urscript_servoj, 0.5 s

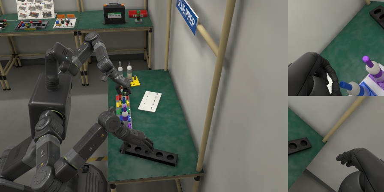R joints 127 81 -86 115 89 -84 29, 450 -369 1023, 0 0 -100, 100 9 0, 96, tips 15 -12 123, 21 106 124, 4 106 125, -13 107 122, -28 104 102. L joints 131 53 -103 135 76 -72 72, 416 136 944, 0 0 -100, -97 25 0, 0, tips 17 -40 106, 19 -51 107, 7 -44 66, -10 -42 59, -22 -41 53. Torso joints 178. Base. Camera 401 -1154 1898, 8 80 -60, 99 -10 0
servoj([2.2137, 1.4103, -1.4975, 1.9999, 1.5496, -1.4636, 0.5118]) # right
rq_move(0) # right
set_thumb([0.015, -0.012, 0.123]) # right
set_index([0.021, 0.106, 0.124]) # right
set_middle([0.004, 0.106, 0.125]) # right
set_ring([-0.013, 0.107, 0.122]) # right
set_little([-0.028, 0.104, 0.102]) # right
servoj([2.2906, 0.9183, -1.8047, 2.3614, 1.3343, -1.2507, 1.2652]) # left
rq_move(255) # left
set_thumb([0.017, -0.040, 0.106]) # left
set_index([0.019, -0.051, 0.107]) # left
set_middle([0.007, -0.044, 0.066]) # left
set_ring([-0.010, -0.042, 0.059]) # left
set_little([-0.022, -0.041, 0.053]) # left
set_torso([0.178])
set_base([0.000, 0.000, 0.0000])

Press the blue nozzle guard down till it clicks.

servoj([2.2132, 1.4097, -1.4981, 1.9992, 1.5495, -1.4627, 0.5118]) # right
servoj([2.2347, 0.9124, -1.8306, 2.3826, 1.2472, -1.2326, 1.3094]) # left
set_thumb([0.017, -0.041, 0.105]) # left
set_index([0.019, -0.050, 0.106]) # left
set_middle([0.007, -0.044, 0.067]) # left
set_ring([-0.010, -0.041, 0.060]) # left
set_little([-0.021, -0.040, 0.055]) # left
set_base([0.000, 0.000, 0.0001])
